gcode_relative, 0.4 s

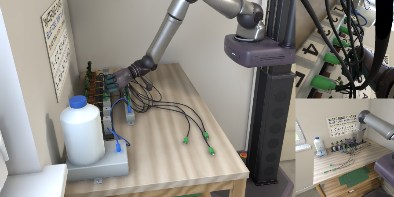R 744 115 942, 91 -23 -34, 26 97 5, 0, tips 14 37 105, 18 58 108, 7 45 62, -10 44 56, -22 42 51. Base. Camera 682 1354 1493, -9 -89 -44, -99 13 -5

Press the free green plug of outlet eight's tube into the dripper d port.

G91 G1 X-0.3 Y-0.7 Z-0.1
